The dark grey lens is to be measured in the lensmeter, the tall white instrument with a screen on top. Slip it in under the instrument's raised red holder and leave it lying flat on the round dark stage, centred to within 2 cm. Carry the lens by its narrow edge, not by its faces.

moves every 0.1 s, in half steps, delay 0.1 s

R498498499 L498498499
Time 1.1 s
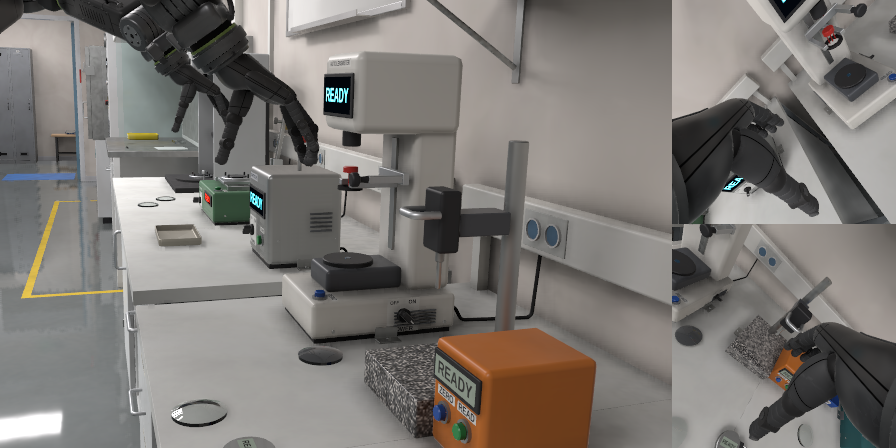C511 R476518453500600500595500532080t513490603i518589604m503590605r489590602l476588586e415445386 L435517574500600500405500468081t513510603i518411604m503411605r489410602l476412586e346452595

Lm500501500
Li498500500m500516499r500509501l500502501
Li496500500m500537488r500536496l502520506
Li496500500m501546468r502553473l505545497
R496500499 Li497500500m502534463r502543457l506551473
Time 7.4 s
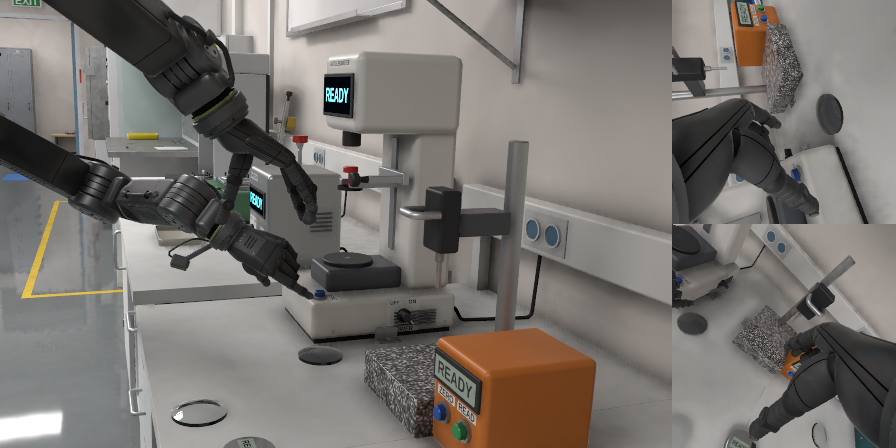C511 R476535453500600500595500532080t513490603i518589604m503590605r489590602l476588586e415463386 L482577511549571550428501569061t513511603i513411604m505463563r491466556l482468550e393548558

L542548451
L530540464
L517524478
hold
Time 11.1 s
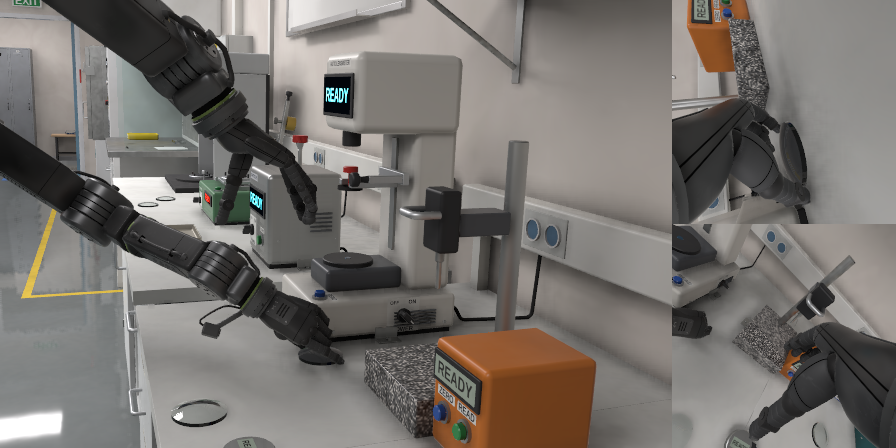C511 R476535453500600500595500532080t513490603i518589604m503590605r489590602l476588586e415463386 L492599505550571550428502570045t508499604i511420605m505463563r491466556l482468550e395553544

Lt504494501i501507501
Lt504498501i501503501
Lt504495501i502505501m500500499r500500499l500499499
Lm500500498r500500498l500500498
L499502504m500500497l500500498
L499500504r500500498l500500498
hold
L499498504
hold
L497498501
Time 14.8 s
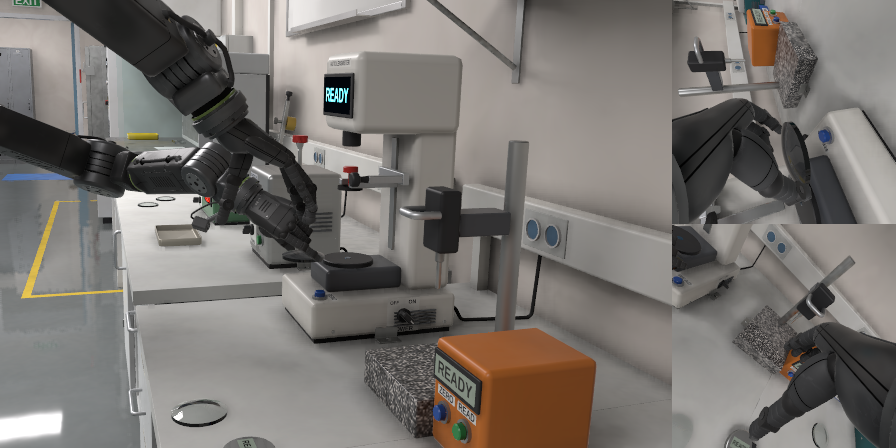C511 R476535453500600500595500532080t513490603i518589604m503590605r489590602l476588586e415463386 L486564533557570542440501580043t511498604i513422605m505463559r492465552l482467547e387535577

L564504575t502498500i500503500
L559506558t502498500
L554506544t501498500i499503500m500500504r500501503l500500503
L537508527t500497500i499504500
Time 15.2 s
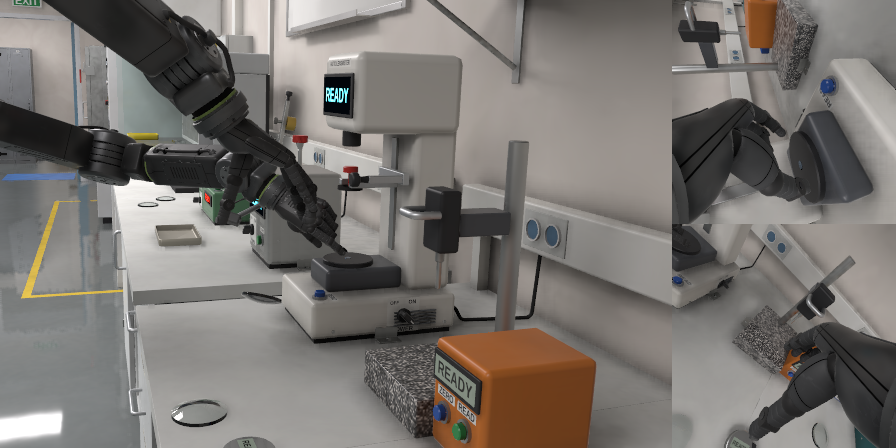C511 R476535453500600500595500532080t513490603i518589604m503590605r489590602l476588586e415463386 L496565544558571541441502581037t512494605i513426606m505463559r492465552l482467547e390532576

L519506511t500497500i500504500
Lt500497500i500503500r500500501
Lt500496500i500504500
Lt500496500i500504500
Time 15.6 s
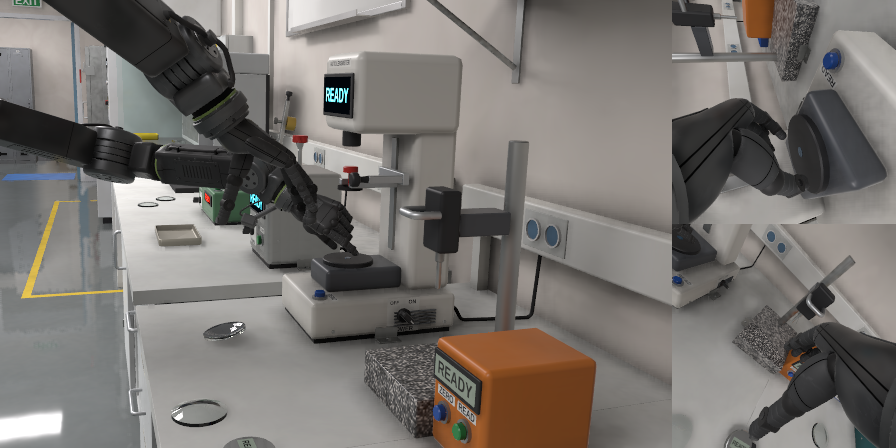C511 R476535453500600500595500532080t513490603i518589604m503590605r489590602l476588586e415463386 L501566548558571541441502581030t512490605i512431606m505463562r492466555l482467550e392531573

Lt500496500i500505500
L497498501t500496500i500505500
Lt500496500i500506500
Lt500496500i500506500
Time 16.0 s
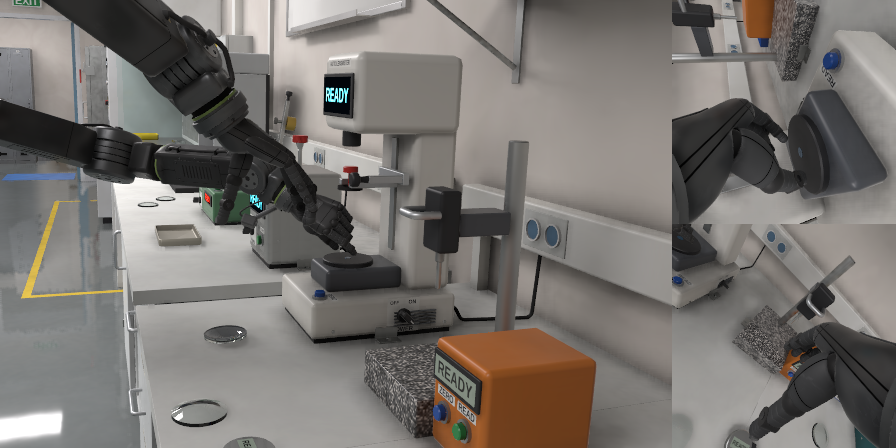C511 R476535453500600500595500532080t513490603i518589604m503590605r489590602l476588586e415463386 L501566548558571541441502581023t513485605i512437606m505463562r492466555l482467550e393531573

Lt500496500i500507500
Lt500496500i500507500
Lt500495500i500507500
Lt500495500i501507500
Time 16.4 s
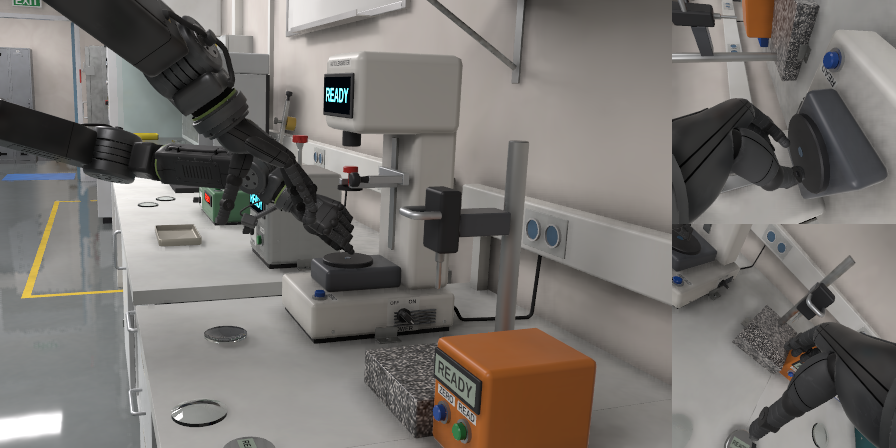C511 R476535453500600500595500532080t513490603i518589604m503590605r489590602l476588586e415463386 L501566548558570541441502581015t513481605i513444606m505463562r492466555l482467550e392531573

Lt500495500i501507500
Lt500495500i501507500
Lt500495500i501507500
Lt500495500i501506499
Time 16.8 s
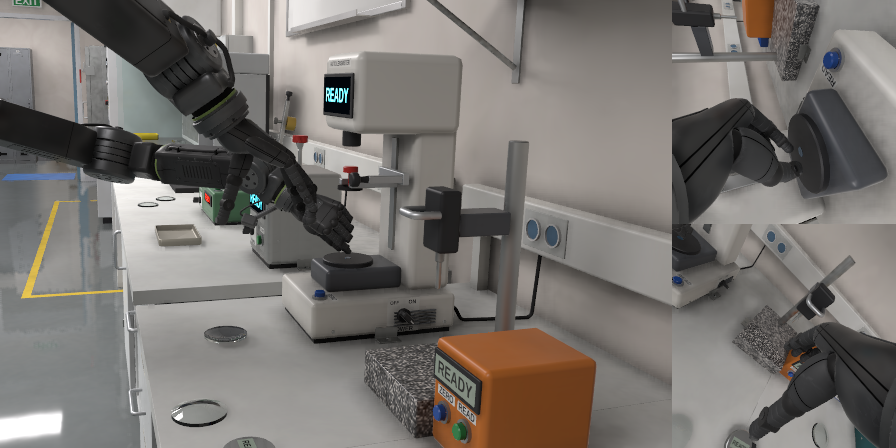C511 R476535453500600500595500532080t513490603i518589604m503590605r489590602l476588586e415463386 L501566548558570541441502581005t513475605i513452606m505463562r492466555l482467550e392531573

Li500502500
L489496496t500504500i498487501
L476492491t500510500i498482500
L461486485t500515500i499480500
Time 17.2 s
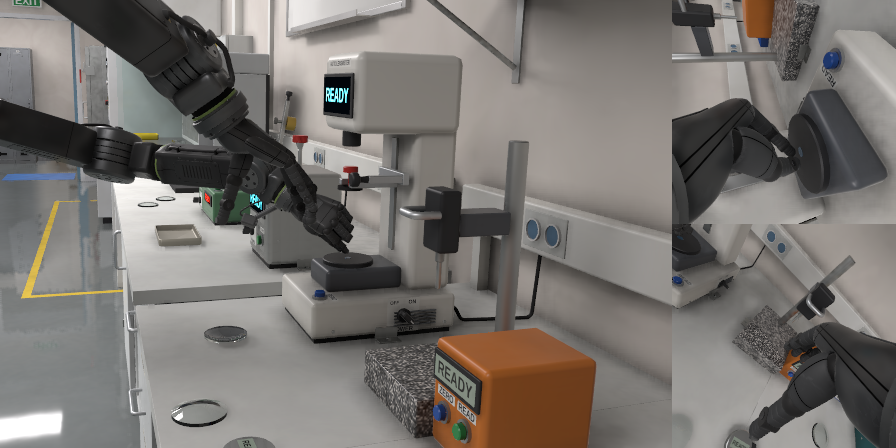C511 R476535453500600500595500532080t513490603i518589604m503590605r489590602l476588586e415463386 L500566548558570541441502581004t513473605i513451606m505463562r492466555l482467550e392531574

L449482481t500517500i500482499
L439480481494502498500t500518500i500482500
L432480483487504495500t500519500i500482500
L426480487476508489500t500518499i500483499
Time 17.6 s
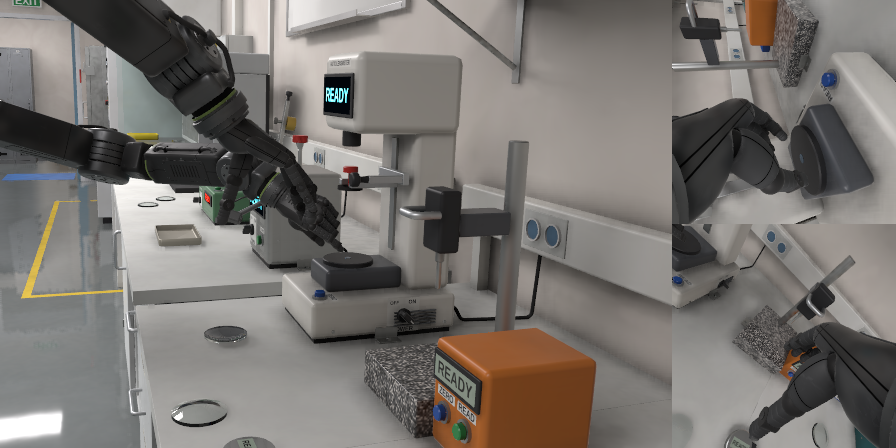C511 R476535453500600500595500532080t513490603i518589604m503590605r489590602l476588586e415463386 L492563544559571540442503581037t513494605i513426606m505463562r492466555l482467550e386533580

L422480492469510486500t500513498i500488498
L420482496465512485500
L420482498463512484500t500503499
L421484500461512484500
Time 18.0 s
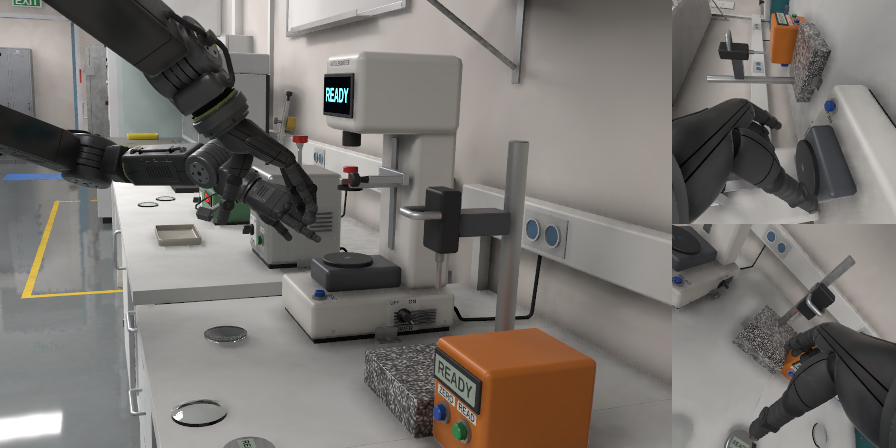C511 R476535453500600500595500532080t513490603i518589604m503590605r489590602l476588586e415463386 L481560542565571526446519582059t513509604i513412604m505463563r492466555l482467550e376536587

L420488502461512484500
L421490507461512484500
L421492511462512482500
L422496514462512482500
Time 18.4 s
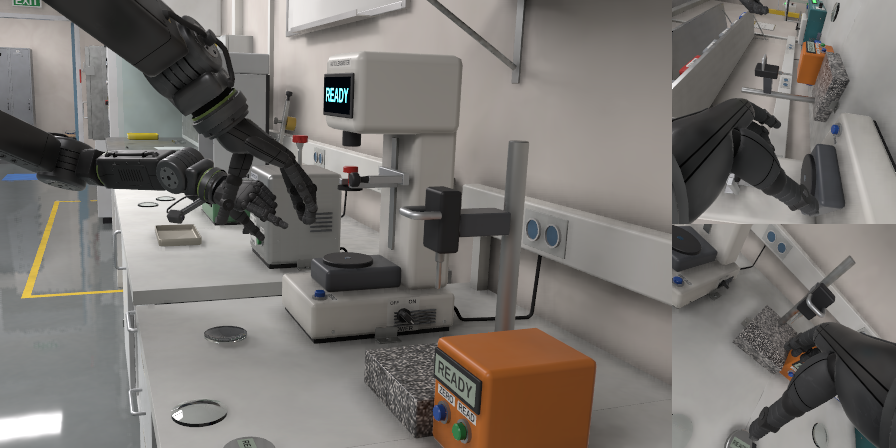C511 R476535453500600500595500532080t513490603i518589604m503590605r489590602l476588586e415463386 L468558542573568506455541579061t513510603i513411604m505463563r492466555l482467550e361538594

L422500516462512482500
L425502519463512484500
L427502520465510485500
L434502516469510486500
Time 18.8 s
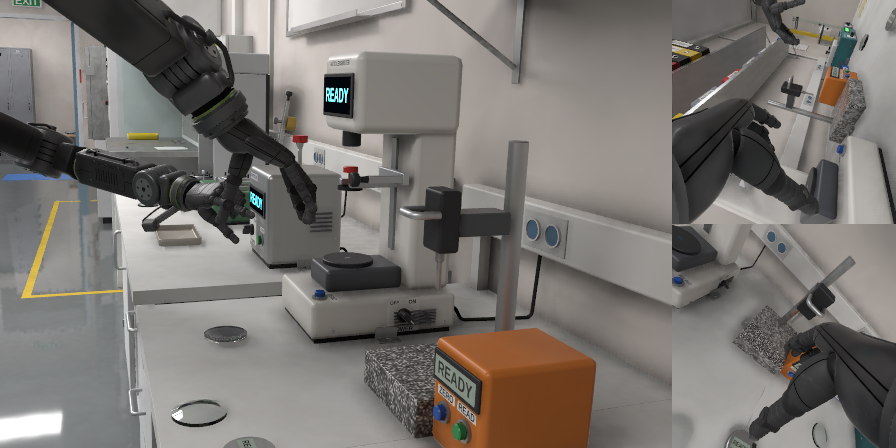C511 R475535453500600500595500532080t513490603i518589604m503590605r489590602l476588586e415463386 L456557544580559487465562571061t513510603i513411604m505463563r492466555l482467550e349531600

L444502513473508488500
L463502508481506493500
L479500505491504497500
L493500502
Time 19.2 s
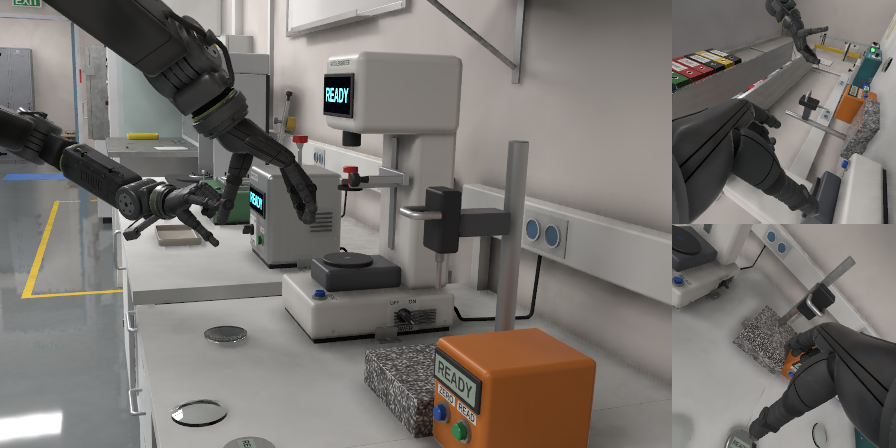C511 R475535453500600500595500532080t513490603i518589604m503590605r489590602l476588586e415463386 L446557546583550474473575560061t513510603i513411604m505463563r492466555l482467550e342525603

hold
hold
hold
hold
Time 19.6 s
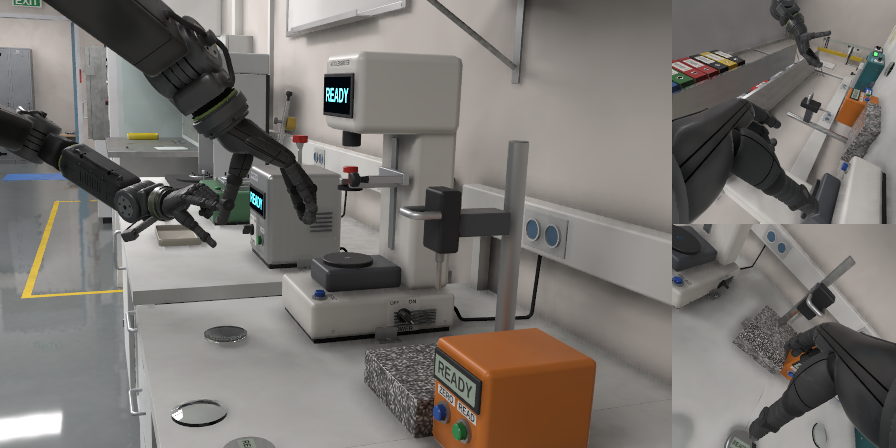C511 R475535453500600500595500532080t513490603i518589604m503590605r489590602l476588586e415463386 L445558547582550473474576560061t513510603i513411604m505463563r492466555l482467550e342525603

hold
L497498497
hold
L499500497
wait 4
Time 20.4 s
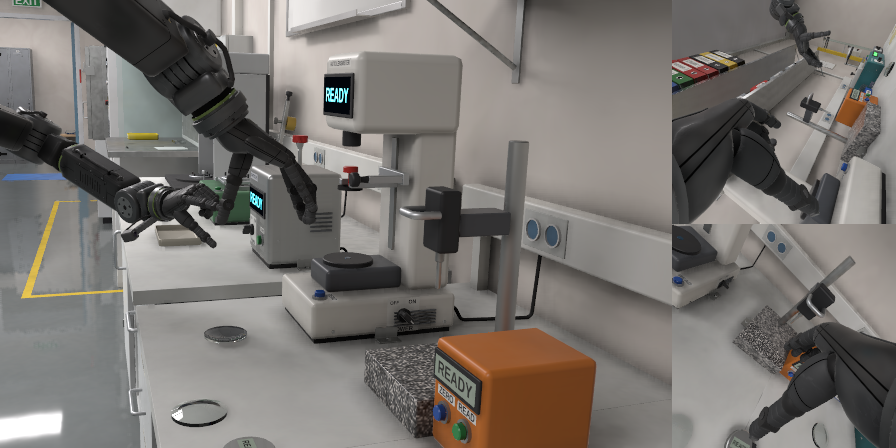C511 R476535453500600500595500532080t513490603i518589604m503590605r489590602l476588586e415463386 L446558546582550473474576560061t513510603i513411604m505463563r492466555l482467550e342525603

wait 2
Ri499500500m500496500r500499500
Ri498500500m500476497r500485501l500495502
Ri496500500m501455480r501459492l503472506
Ri496500500m502456466r502448467l506450491
Rm501474463r502464457l506453467
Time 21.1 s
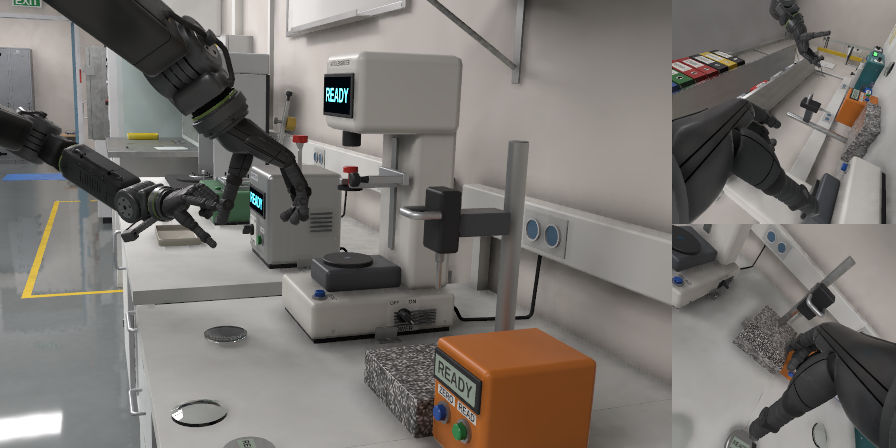C511 R476535453500600500595500532068t513490603i515589604m504553594r490559599l478569591e415463386 L446558546582550473474576560061t513510603i513411604m505463563r492466555l482467550e342525603

Rr501486465l501476462
Rl501496476
Rm500500497l501501491
Rr500500498l501500496
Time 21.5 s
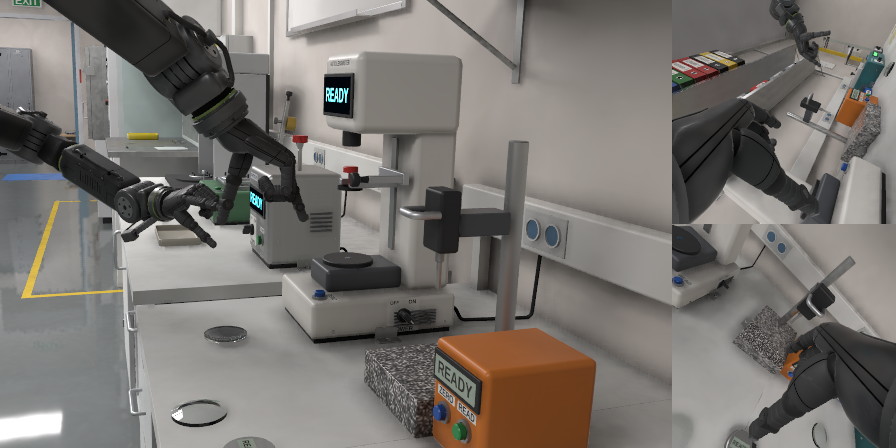C511 R476535453500600500595500532060t513489603i513588604m505537563r491533557l482533553e415463386 L446558546582550473474575560061t513510603i513411604m505463563r492466555l482467550e342525603

Rm500500499l500500498
Rl500500499
R500498496
R503498480499500497500
R510498450496502494500
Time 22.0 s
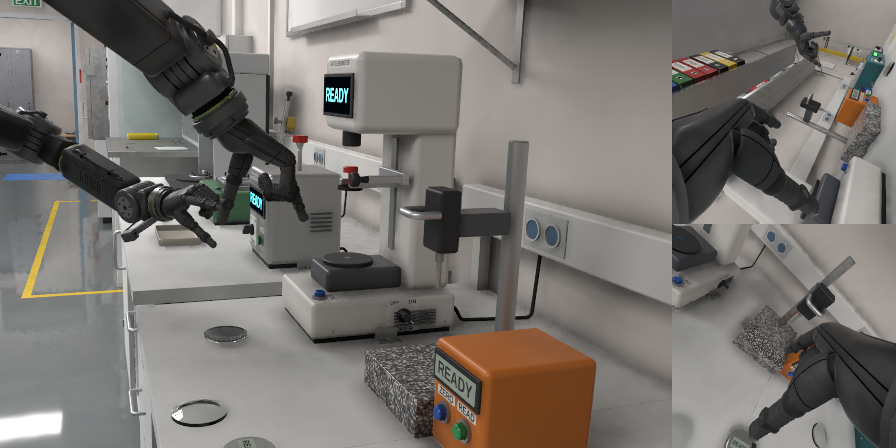C511 R476535453500600500595500532060t513489603i513588604m505537562r491533556l482533551e415463386 L446558546582550473474576560061t513510603i513411604m505463563r492466555l482467550e342525603

R518502413492504488500
R520510377488504487500
R515526352486502486500
R505550344483498487500
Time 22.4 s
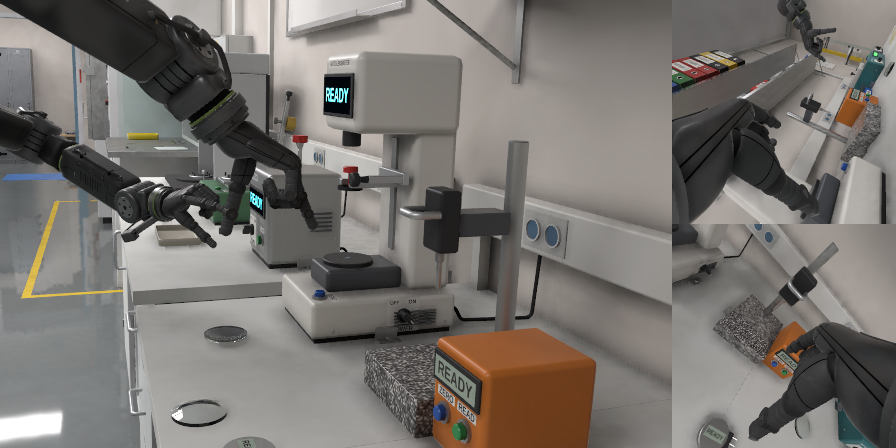C511 R479536438506600495595496530060t513489603i513588604m505537562r491533556l482533551e410467378 L446558546582550473474576560061t513510603i513411604m505463563r492466555l482467550e342525603

R493580357483492489500e440614407
R482610393481482493500e451642420
R474634450481468495500e472666443 L498498499
R470648519481454495500
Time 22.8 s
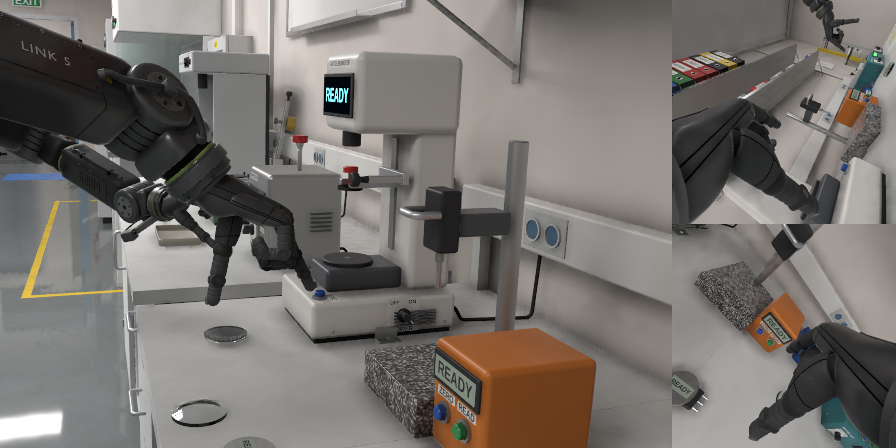C511 R479550415512598487593493537060t513489603i513588604m505537562r491533556l482533551e400485362 L445558546582550473474575560061t513510603i513411604m505463563r492466555l482467550e342525603

R468646593480438490500e523698502
R466628656480424484500e546694536
R464592713480412473500e573670572
R459558743478406466500e590642597
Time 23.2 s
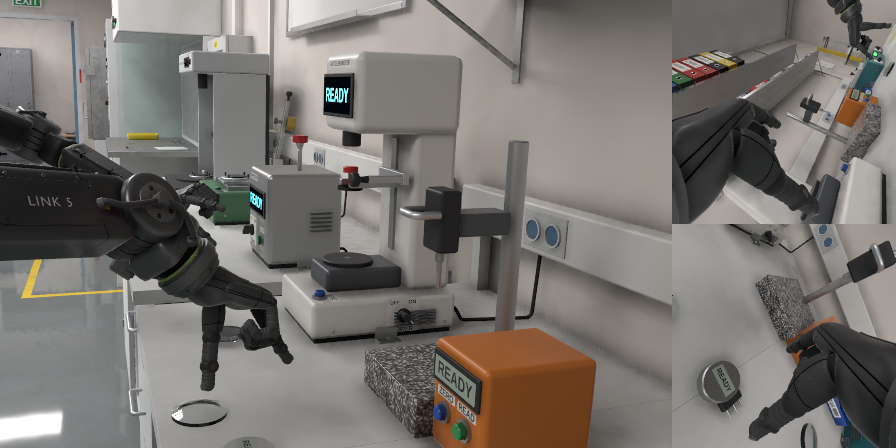C511 R474573429524596483573494568060t513489603i513588604m505537562r491533556l482533551e401517360 L446557546582550473474575560061t513510603i513411604m505463563r492466555l482467550e342525603

R453522747479406458500e595606612
R445496734479412454500e594572616
R441478704481420453500e584544612
R442472668484432456500e570524599
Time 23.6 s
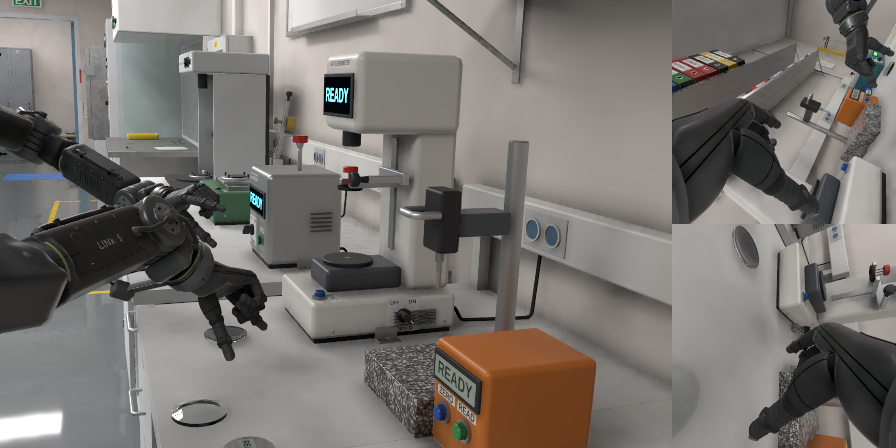C511 R468578471553585491526494596060t513489603i513588604m505537562r491533556l482533551e417537377 L446558546582550473474575560061t513510603i513411604m505463563r492466555l482467550e342525603

R450472624488448464500e552510577
R462480580493464474500e536500554
R478488541
R490494515
